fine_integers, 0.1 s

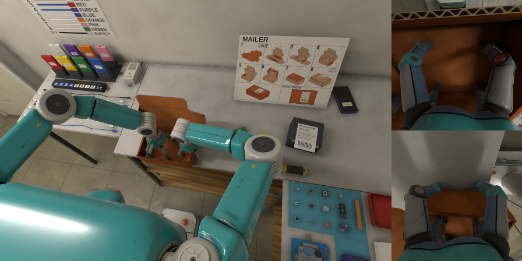R 440 -123 801, 13 0 -99, -71 70 -9, 76, tips 0 -41 123, 41 0 123, 0 48 123, -47 0 123. L 436 27 774, 0 0 -100, -68 74 0, 110, tips 0 61 123, 64 0 123, 0 -62 123, -63 0 123. Base. Camera 93 -316 1653, 44 20 -87, 20 -97 -13
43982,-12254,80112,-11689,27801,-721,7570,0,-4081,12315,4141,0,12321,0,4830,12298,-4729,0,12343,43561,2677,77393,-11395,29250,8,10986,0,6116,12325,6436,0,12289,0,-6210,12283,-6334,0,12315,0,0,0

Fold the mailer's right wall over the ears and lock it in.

44675,-12296,79980,-11220,26659,-1406,6090,0,-3665,12214,3414,0,12221,0,3676,12199,-3632,0,12239,43053,3004,75773,-11198,29419,185,9485,0,5618,12427,5588,0,12485,0,-5411,12480,-5490,0,12496,7,-1,0
